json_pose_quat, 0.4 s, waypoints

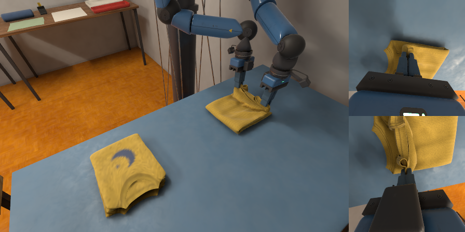R 369 -9 859, 17 -11 -98, -1 -99 11, 4. L 519 -8 861, 0 -11 -99, 1 -99 11, 7. Base. Camera 836 -588 1362, -63 33 -70, 50 86 -5
{"right": {"position": [0.369, -0.009, 0.859], "rotation": [0.053, 0.995, -0.001, 0.084], "gripper": 0.004}, "left": {"position": [0.519, -0.008, 0.861], "rotation": [0.053, 0.999, 0.005, 0.001], "gripper": 0.007}, "base": [0.000, 0.000, 0.000]}

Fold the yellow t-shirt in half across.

{"right": {"position": [0.369, 0.003, 0.835], "rotation": [0.064, 0.996, 0.001, 0.068], "gripper": 0.003}, "left": {"position": [0.519, 0.004, 0.837], "rotation": [0.066, 0.998, 0.009, -0.001]}}
